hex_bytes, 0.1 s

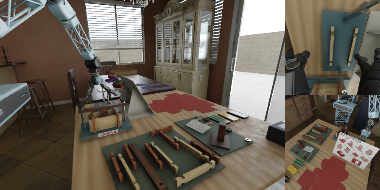R -347 336 1058, 5 100 2, 92 -5 39, 143, tips 0 -85 176, 30 124 157, 0 82 178, -30 126 156. Base. Camera 439, -1 29 96, 100 4 0

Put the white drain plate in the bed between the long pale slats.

7FA80E6DC80080080025C8007FF80E8007F480E8007CE80B8007FD80F800800800
